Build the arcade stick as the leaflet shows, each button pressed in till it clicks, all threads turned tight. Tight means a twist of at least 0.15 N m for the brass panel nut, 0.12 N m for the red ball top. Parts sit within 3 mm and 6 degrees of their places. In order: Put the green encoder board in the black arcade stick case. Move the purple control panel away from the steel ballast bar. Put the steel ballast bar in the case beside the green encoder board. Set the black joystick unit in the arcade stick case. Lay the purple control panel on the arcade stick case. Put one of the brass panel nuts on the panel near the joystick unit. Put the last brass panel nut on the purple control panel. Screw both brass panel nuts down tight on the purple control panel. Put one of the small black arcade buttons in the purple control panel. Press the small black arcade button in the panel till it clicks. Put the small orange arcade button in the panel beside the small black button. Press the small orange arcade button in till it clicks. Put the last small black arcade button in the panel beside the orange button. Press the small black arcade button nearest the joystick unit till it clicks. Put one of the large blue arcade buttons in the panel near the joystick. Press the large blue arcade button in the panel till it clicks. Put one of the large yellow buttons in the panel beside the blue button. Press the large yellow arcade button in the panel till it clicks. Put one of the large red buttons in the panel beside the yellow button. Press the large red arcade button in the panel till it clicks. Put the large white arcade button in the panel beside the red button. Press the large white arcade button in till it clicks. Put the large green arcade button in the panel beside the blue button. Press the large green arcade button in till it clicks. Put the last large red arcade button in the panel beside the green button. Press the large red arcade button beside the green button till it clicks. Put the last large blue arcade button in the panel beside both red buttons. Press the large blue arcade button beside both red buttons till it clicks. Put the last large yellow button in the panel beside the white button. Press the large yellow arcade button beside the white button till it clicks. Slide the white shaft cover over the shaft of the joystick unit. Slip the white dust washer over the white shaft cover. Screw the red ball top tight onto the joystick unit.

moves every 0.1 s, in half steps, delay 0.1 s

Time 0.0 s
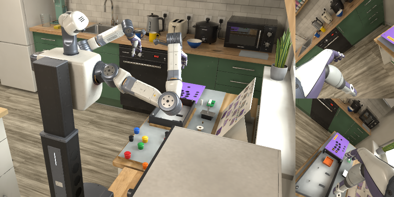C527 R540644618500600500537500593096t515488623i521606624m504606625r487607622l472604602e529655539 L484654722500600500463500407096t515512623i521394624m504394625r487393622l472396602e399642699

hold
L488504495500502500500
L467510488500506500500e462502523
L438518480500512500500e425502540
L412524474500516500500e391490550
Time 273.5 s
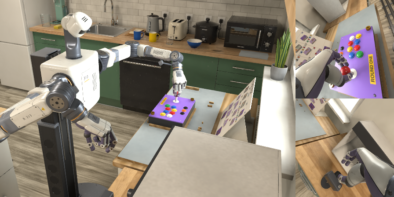C527 R463647443500600500600500505035t515522624i523572626m506572625r490541566l479539560e370639451 L547693646500600500489500599023t521472624i524436624m505431625r490458556l478459551e477644711

L502502502
Lt489483494i499504499
Lt493486495m501509497
R506492508 Lt495493498i500502499m500504499
R513482520 L504500502t500501500i501500500m500499500
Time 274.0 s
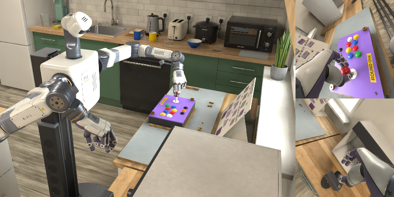C527 R463647443500600500600500504035t515522624i523572626m506572625r490541566l479539560e370639451 L547693646500600500493500600023t521471624i524436625m506431625r490457556l478459551e479645710

R529484545500502500500 Lt500503500i500498500m500497500
R544502571 Lt500504500i500496500m500496500
R555520590500502500500 Lt497510500i499490500m500492500r500502502l500501502
R557528596500502500500 Lt496509500i499488500m500494500r500502506l501502505
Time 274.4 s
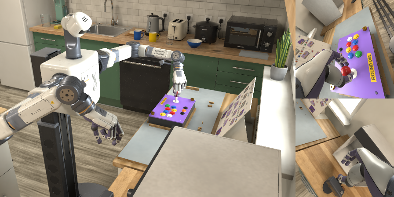C527 R470645453500600500600500503035t515522624i523572626m506572625r490541566l479539560e374638450 L548693647500600500493500600030t521475624i524432625m506427625r490457556l478459551e479645710

R559532596 L500484500t495506500i500492500m500498500r500500505l500501504
R557534596502502500500 L500460502500498500500i500498500r500501503
R557534596 L515438518500490500500r500500502l500500502
R557532596500502500500 L531428537500478500500t499500500
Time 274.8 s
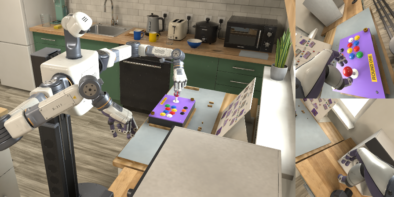C527 R481652472500600500600500502035t515522624i523572626m506572625r490541566l479539560e384637447 L548688647500600500492500600044t516483624i524423625m506424625r490459561l478460555e479645710

R559532598500502500500e584488493 L546444557500466500500r500500502
R559534598 L554468568500460500500r500500502l500500502
R559532598500502498500 L558492574500458500500t499500500
R559534598 L560498574500456500500r500500502
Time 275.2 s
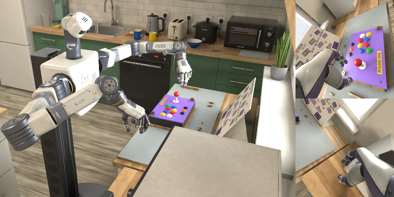C527 R492658491499600500600501501035t515522624i523572626m506572625r490541566l479539560e400635446 L557679658500600500470500596044t516483624i524423625m506424625r490459564l478460558e478643711

R557534596500504500500 L560502572500456500500l501500501e500492502
R557534594 L560502570500458498500
R559532596 L560502574500458498500
R559534596500502498500e609498539 L560502572500456500500l500501501
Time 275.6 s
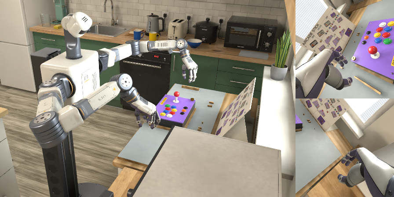C527 R503665509499600500600501499035t515522624i523572626m506572625r490541566l479539560e421634449 L569679672500600500444500583044t515483624i524423625m506424625r490459565l479460559e479642710

R557532596e605496547 L560502574502456500500
R557534596500502500500e604500553 L560500572502456498500
R557532596500502500500e602506561 L552500564502462498500
R559534596e598508569 L542500553500468500500
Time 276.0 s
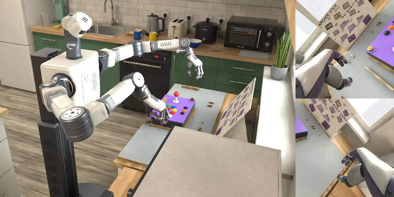C527 R515671528499600500600501498035t515522624i523572626m506572625r490541566l479539560e442633458 L580679686500600500422500563044t515483624i524423625m506424625r490459566l479461560e483642708

R557532594500502498500e588508571 L527502533500480500500
R555530590e578508572
R544526579502502500500e564506566
R534520561500502500500e548508553
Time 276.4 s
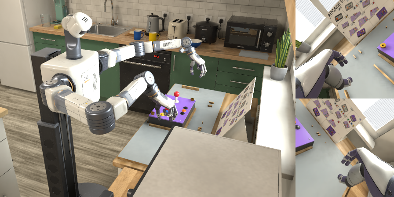C527 R526677546500600500600500497035t515522624i523572626m506572625r490541566l479539560e460635471 L585679692500600500415500553044t515483624i524423625m506424625r490459566l479461560e486642706

R519512533e527508531
R508506514e512504516
hold
hold
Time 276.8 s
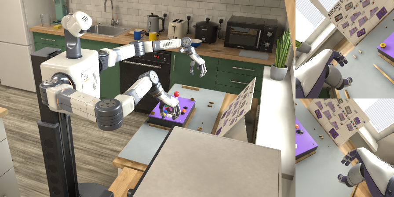C527 R529679553500600499600500496035t515522624i523572626m506572625r490541566l479539560e467636479 L585679692500600500416500554044t515483624i524423625m506424625r490459566l479461560e486642706

hold
hold
hold
hold
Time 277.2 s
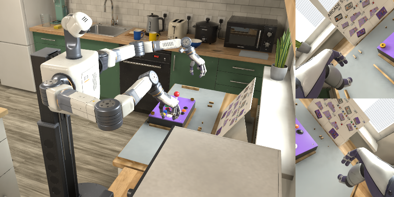C527 R529679553500600499600500496035t515522624i523572626m506572625r490541566l479539560e467636479 L585679692500600500416500554044t515483624i524423625m506424625r490459566l479461560e486642706

hold
hold
hold
hold
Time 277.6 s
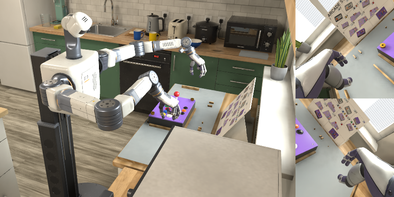C527 R529679552500600499600500496035t515522624i523572626m506572625r490541566l479539560e467636479 L585679692500600500416500554044t515483624i524423625m506424625r490459566l479461560e486642706

done
